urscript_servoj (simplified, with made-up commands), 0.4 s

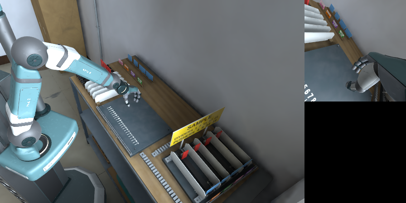R joints -60 15 122 5 -13, 310 440 127, 13 -5 -99, 34 94 0, 39, tips 15 20 124, 24 73 125, 6 74 125. Torso joints 589. Base. Camera 656 -270 948, -22 66 -72, 92 38 7
servoj([-1.0391, 0.2624, 2.1359, 0.0843, -0.2289])
rq_move(152)
set_thumb([0.015, 0.020, 0.124])
set_index([0.024, 0.073, 0.125])
set_middle([0.006, 0.074, 0.125])
set_torso([0.589])
set_base([0.000, 0.000, 0.0000])

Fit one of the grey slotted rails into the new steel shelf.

set_index([0.023, 0.073, 0.125])
set_base([-0.003, 0.000, -0.2397])
